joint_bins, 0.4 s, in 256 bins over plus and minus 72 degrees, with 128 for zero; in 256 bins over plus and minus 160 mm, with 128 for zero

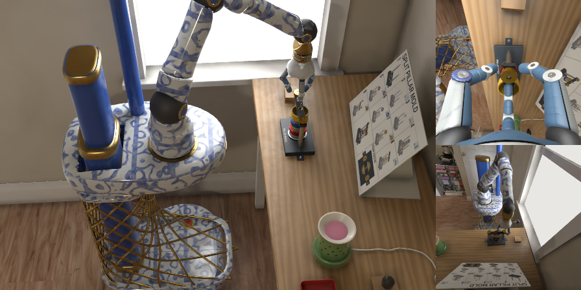R joints -56 32 -43 103 26 56 31, 478 176 167, 0 0 -100, 87 -49 0, 43, tips 0 -29 147, 26 14 146, -25 14 146. Torso joints 522. Base. Camera 179 -1242 1537, 1 66 -75, 100 -4 -2

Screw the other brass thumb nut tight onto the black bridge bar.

143 123 148 127 115 126 47 77 128 128 128 128 128 128 128 128 128 128 128 128 128
